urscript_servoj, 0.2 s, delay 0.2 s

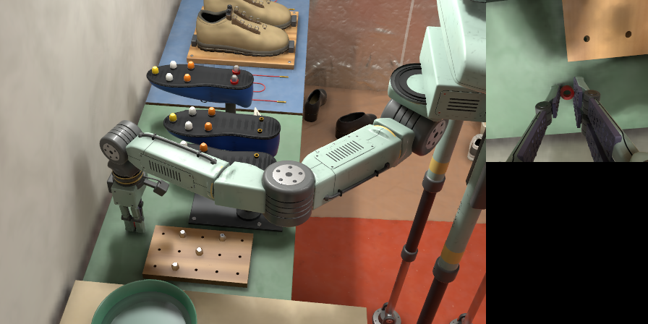R joints -52 94 94 76 -95 -87 -19, 819 143 780, 0 0 -100, 9 100 0, 18. Torso joints 599. Base. Camera 467 1027 1869, 9 -71 -70, -99 -12 0
servoj([-0.9011, 1.6473, 1.6469, 1.3306, -1.6655, -1.5154, -0.3341])
rq_move(216)
set_torso([0.599])
set_base([0.000, 0.000, 0.0000])

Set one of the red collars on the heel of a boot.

servoj([-0.8992, 1.7000, 1.5833, 1.3161, -1.7011, -1.5912, -0.3277])
rq_move(223)
